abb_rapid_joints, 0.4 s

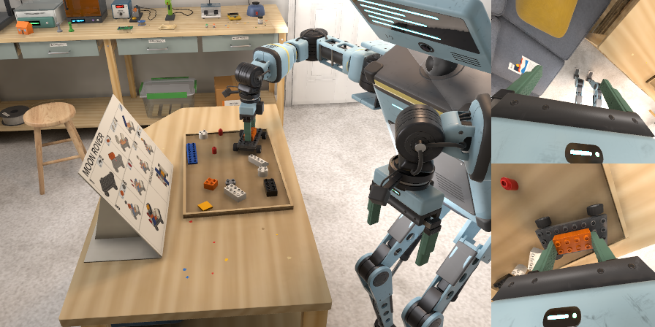R joints 123 96 -100 115 -93 85 -120, 362 -513 877, 0 0 -100, -65 -76 0, 63. L joints -16 134 56 99 120 -88 43, 497 283 1080, 0 0 -100, 0 -100 0, 110. Torso joints 387. Camera 1013 702 1628, -39 -75 -54, -88 47 -2
T_ROB_R: MoveAbsJ [122.9,96.1,-100.1,115.2,-92.9,85.0,-120.3], vmax, fine, tool0;
T_ROB_R: g_MoveTo 62.6;
T_ROB_L: MoveAbsJ [-15.7,134.3,55.8,98.7,120.1,-87.6,42.8], vmax, fine, tool0;
T_ROB_L: g_MoveTo 110.0;
Set_torso [387.5];

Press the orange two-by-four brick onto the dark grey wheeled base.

T_ROB_R: g_MoveTo 72.6;
